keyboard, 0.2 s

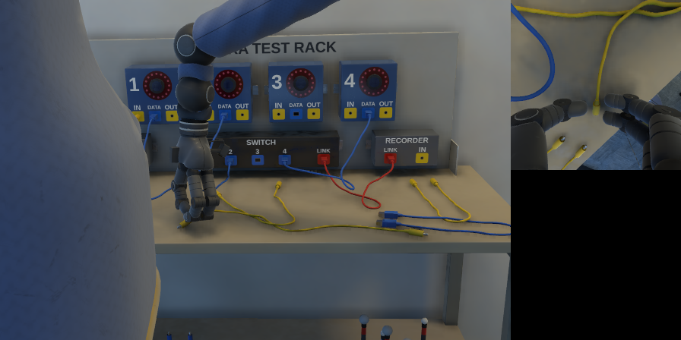R -150 474 1178, -8 99 -9, 50 -4 -87, 23, tips 0 -24 159, 15 22 160, -15 22 160. Camera 1294, -1 30 95, 100 3 0

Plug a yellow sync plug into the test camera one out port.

> d1 f4 s1
